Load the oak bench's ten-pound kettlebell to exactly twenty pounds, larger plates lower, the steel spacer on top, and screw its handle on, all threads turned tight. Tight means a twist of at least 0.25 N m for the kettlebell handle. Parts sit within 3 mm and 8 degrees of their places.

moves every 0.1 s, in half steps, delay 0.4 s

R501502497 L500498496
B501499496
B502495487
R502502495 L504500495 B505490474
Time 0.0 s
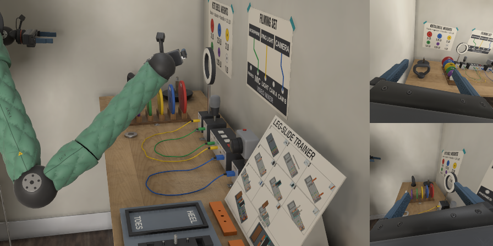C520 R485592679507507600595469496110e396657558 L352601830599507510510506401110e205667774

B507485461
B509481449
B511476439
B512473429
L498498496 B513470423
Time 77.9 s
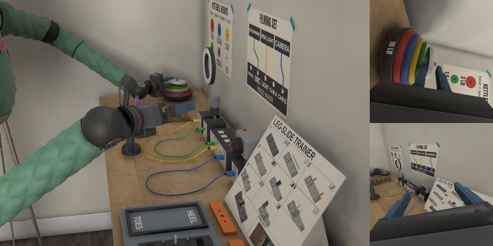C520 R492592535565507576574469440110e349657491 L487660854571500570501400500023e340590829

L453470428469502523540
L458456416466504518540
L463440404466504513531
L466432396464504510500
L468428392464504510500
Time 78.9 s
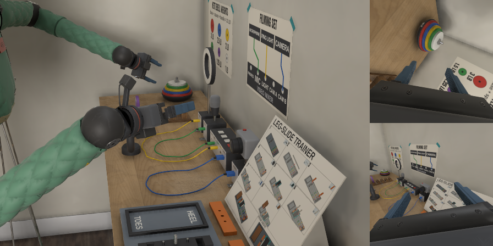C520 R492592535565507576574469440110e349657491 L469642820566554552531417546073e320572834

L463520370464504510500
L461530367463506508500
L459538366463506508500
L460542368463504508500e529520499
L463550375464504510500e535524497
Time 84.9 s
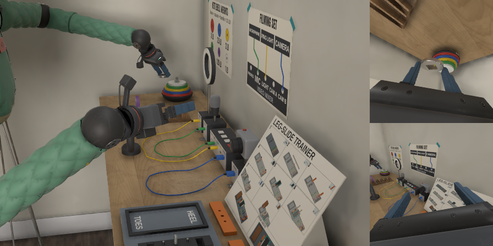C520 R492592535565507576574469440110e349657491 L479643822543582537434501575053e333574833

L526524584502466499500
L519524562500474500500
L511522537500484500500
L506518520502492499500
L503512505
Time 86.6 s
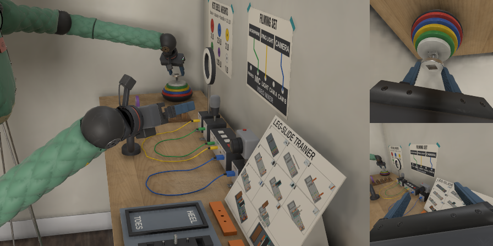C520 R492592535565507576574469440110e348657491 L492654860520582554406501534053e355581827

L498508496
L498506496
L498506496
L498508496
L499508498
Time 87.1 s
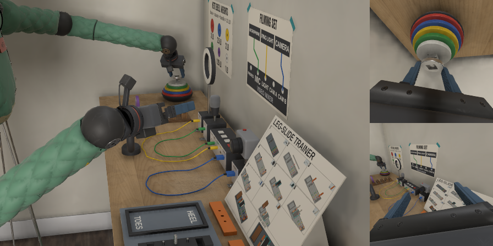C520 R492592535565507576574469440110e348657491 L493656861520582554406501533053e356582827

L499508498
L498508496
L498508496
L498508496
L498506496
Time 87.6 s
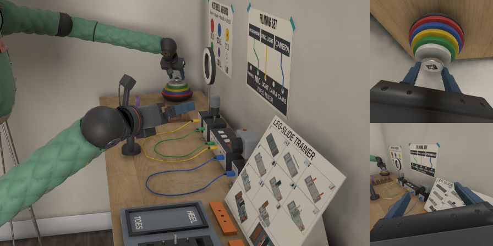C520 R492592535565507576574469440110e348657491 L492659861520582554406501533053e356583827

L498504496
hold
L498496496
hold
hold
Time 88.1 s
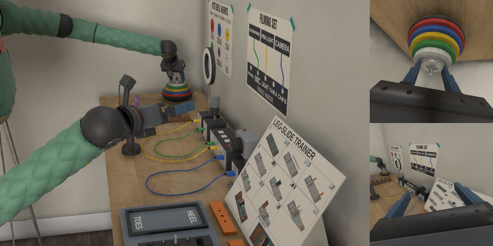C520 R492592535565507576574469440110e348657491 L492661861520582554406501533053e356584826

hold
hold
hold
L499498498500500500520
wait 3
L498496496
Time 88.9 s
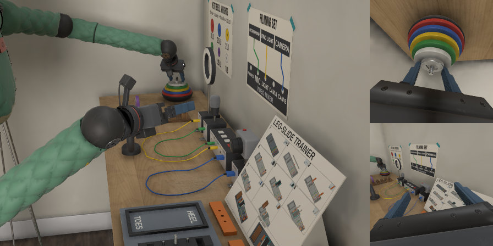C520 R492592535565507576574469440110e348657491 L492661861520582554406501533053e356584826

L497488495
L497476490
L494458480
L489444467498498501489
L484438443496496502500
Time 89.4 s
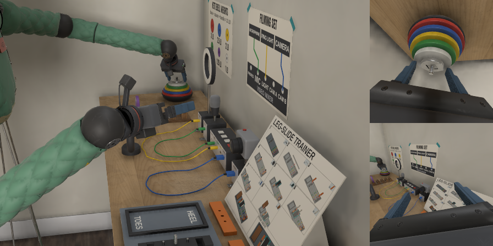C520 R492592535565507576574469440110e348657491 L492661861520582554406501533073e356584826

L478442419494494501500
R498502496 L474452394489494501500e512496498
L471462380488492502500e514496497
L469466367488492502500e518502495
L468470370488490502500e521506493
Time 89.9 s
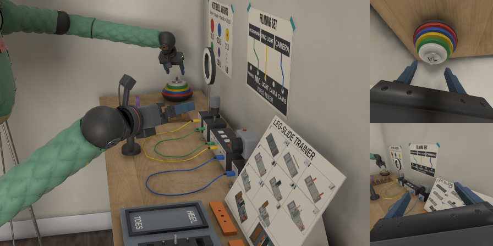C520 R492592535565507576574468440110e348657491 L490649852518583553405501532062e354581828

L469470367486490503500
L470470369486490503500
L468476366486490503500
L468482366485490501500e535512489
L467490364485492501500
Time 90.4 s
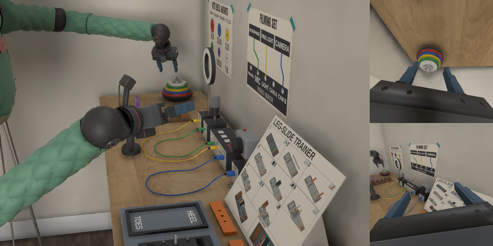C520 R492592535565507576574469440110e348657491 L482640822514588545403503525062e351578829

R498500496 L468494366486492503500
L469502363486490503500
L468506361486490503500e546528480
L468508361486490503500
L468506366488490502500
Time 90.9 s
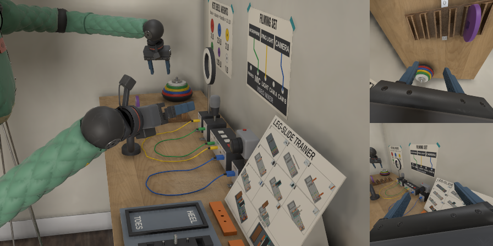C520 R492592535565507576574469440110e349657491 L474635789510593535402504517062e355579828

L468506361488492502500
L468506366487492500500e549534472
L467506364485492501500e552538466
L469506367486490503500e554538465
L469506363486490503500e559542458
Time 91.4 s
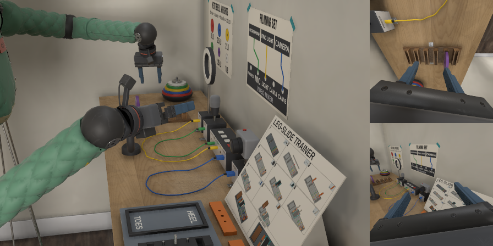C520 R492592535565507576574469440110e349657491 L465636755505597525400503508062e365585823

L469506363488490502500e556542460
L469508367487492500500
L471512375488492502500
L472518391488492502500
L478522410488494502500
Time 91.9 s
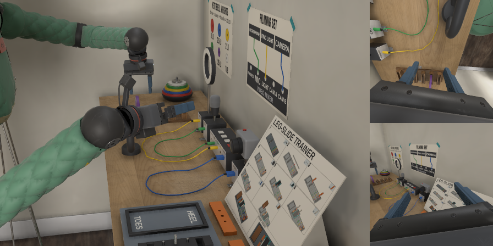C520 R492592535565507576574469440110e349657491 L457638721502599513400502500062e380594814

L483522432489494501500
L488520452494496501500e506522486
L493518470496496500500
L496516484
hold
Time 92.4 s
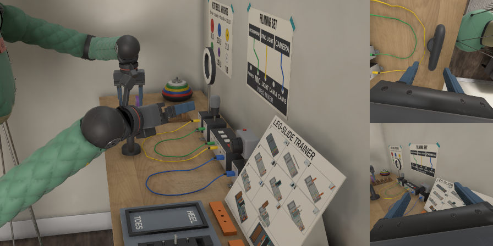C520 R492592535565507576574469440110e349657491 L450642694500600503400501493062e392605801

L498502496
hold
hold
L498506496
L498516496
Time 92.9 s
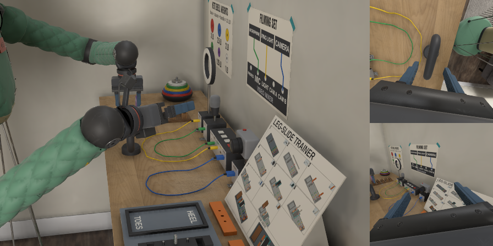C520 R492592535565507576574469440110e349657491 L449645689500600500400500491062e394609798

L499532498
L501544497
L501550497
L499548498
L499538498500500500500
L501522497500500500460
L498510496500500500460
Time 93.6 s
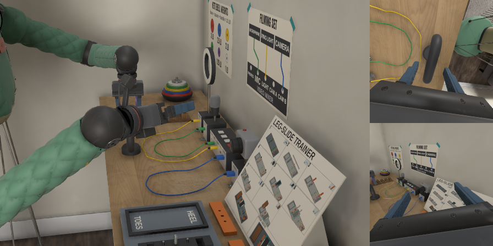C520 R492592535565507576574469440110e349657491 L449651689500600500400500490062e392612798

L498504496500500500460
L498500496500500500461
hold
hold
L499498498
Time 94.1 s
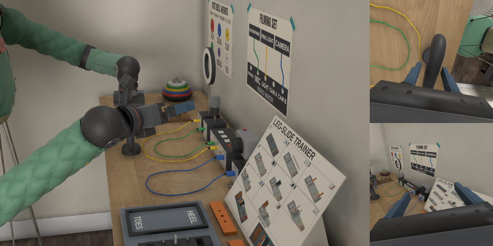C520 R492592535565507576574469440110e349657491 L449659689500600500400500490039e390615797

L499486498e497488508
L501470502e499480512
L506442520500498500500e496466522
L509420543500496500500
L519412578501494497500
L523418603502492499500
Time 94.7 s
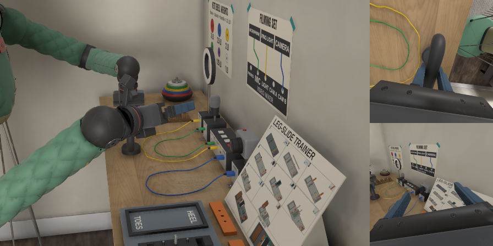C520 R492592535565507576574469440110e349657491 L449658689500600500400500490028e390615798

L527424619502490499500
L528428618500490500500e438442558
L529432616499490498500e440446550
L527436617502490499500e442452544
L527444619502490499500e446462535
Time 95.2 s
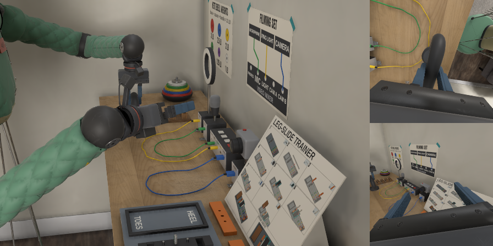C520 R492592535565507576574469440110e349657491 L453641707499600500401499486028e385604807

L527452619502490499500e449466531
L529462625500490500500e450470529
L529468629500490500500e454472524
L529480627502490499500
L529486629502490499500
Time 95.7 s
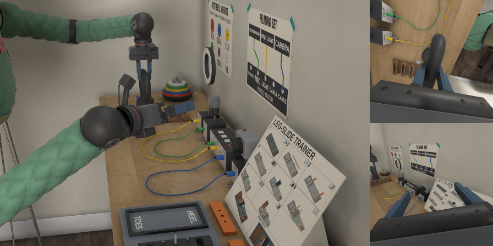C520 R492592535565507576574469440110e348657491 L461626738500600500403500477028e371591819

L529490627500492500500
L529490627500492500500
L529490629502490499500e495492503
L531490628502490499500e504492500
L529492629502490499500e516496496
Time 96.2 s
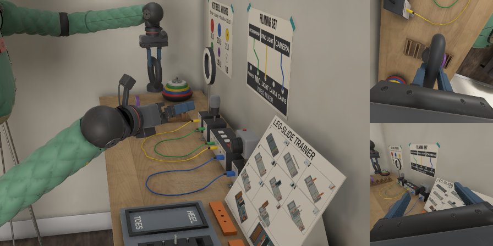C520 R492592535565507576574468440110e348657491 L470621772500600499405500469028e358583826

L530494631501490502500e526498493
L529496627501490502500
L530498626502490499500
L529498629502490499500
L529502629500492500500
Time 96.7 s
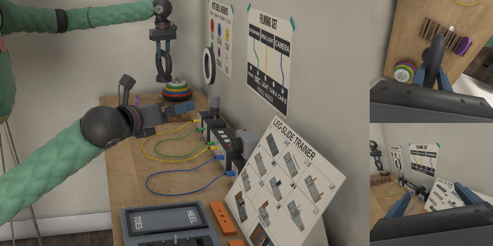C520 R492592535565507576574469440110e348657491 L478621806500600500408500462028e353580828

L528506618500492500500e571502476
L524510602502492499500e575502474
L520510585502494499500e574504473
L515512562502496499500e574510473
L510514540e563510474
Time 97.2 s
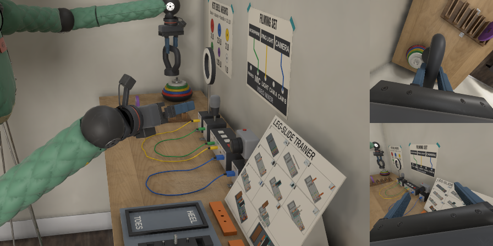C520 R492592535565507576574468440110e348657491 L487622840500600499411499454028e358578827

L506514520500498500500
L504508503500498500500
L501504497
hold
hold
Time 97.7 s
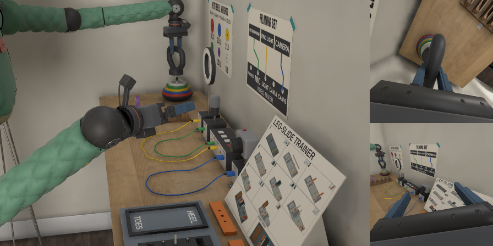C520 R492592535565507576574469440110e348657491 L491627859500600500413500450028e366578824

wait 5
L500494496
L500498496
L500500496
L498502496
L498502496
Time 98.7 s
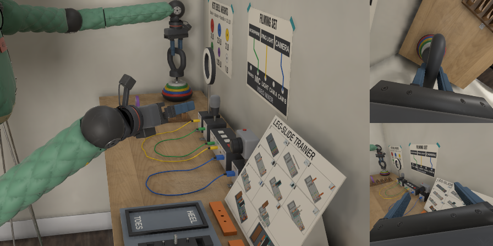C520 R492592535565507576574469440110e348657491 L492629859500600500414500450028e367578824

L498502496
L498502496
L498502496
L499502498
L499500498
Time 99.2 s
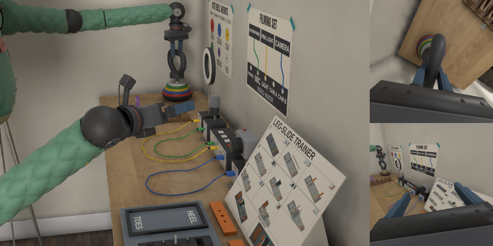C520 R492592535565507576574469440110e348657491 L492631859500600500414500450028e367579824

hold
L498498496
hold
hold
L498498496500526500500
L498498496500554500500
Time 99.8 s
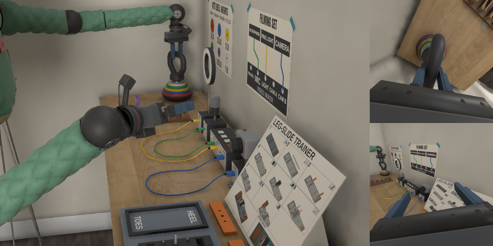C520 R492592535565507576574469440110e348657491 L492633859500600500414500450028e367580823

L498498496500582500500
L498498496500600500500e541500483
L498498496500612500500
L498498496500614500500
L499498498500614500500e543504482
L501498497500608500500
